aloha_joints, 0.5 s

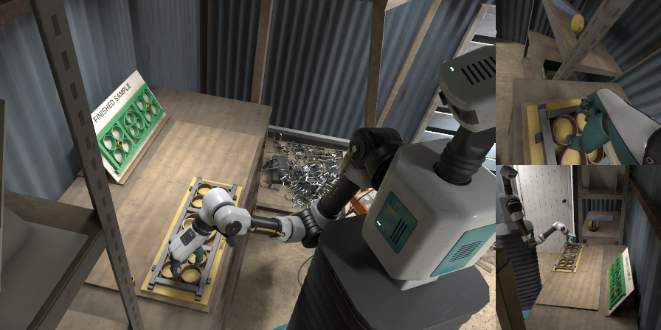R joints 8 6 114 15 -84 -12, 468 -224 76, 2 1 -100, 96 28 2, 31, tips 15 14 124, 15 77 126, 6 43 73, -10 40 64, -21 39 58. Torso joints 442. Base. Camera 550 323 959, -29 -69 -66, -94 32 9
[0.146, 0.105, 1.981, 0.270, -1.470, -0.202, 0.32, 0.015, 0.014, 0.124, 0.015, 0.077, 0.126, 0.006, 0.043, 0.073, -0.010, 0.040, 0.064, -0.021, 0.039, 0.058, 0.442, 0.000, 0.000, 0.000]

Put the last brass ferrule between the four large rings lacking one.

[0.481, 0.170, 1.530, 0.464, -1.394, -0.439, 0.21, 0.015, 0.022, 0.124, 0.015, 0.069, 0.125, 0.006, 0.043, 0.074, -0.010, 0.041, 0.066, -0.021, 0.039, 0.060, 0.442, 0.000, 0.000, 0.000]
